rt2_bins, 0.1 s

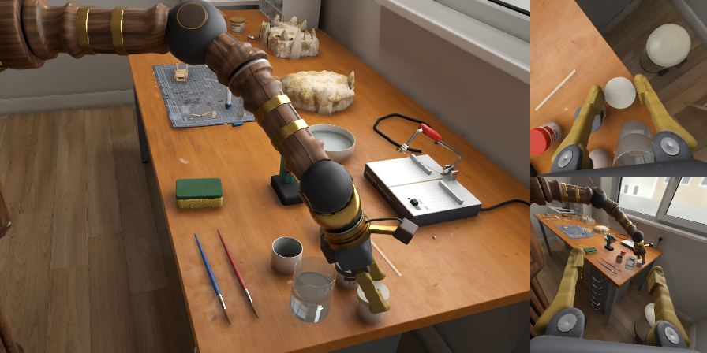R 421 -102 319, 6 100 -7, 99 -7 -8, 100. L 670 365 59, 46 17 -87, 35 -94 0, 49. Camera 714 -181 608, -34 75 -57, 89 45 6

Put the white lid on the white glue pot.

0 128 128 128 128 128 128 0 128 128 127 128 128 128 146
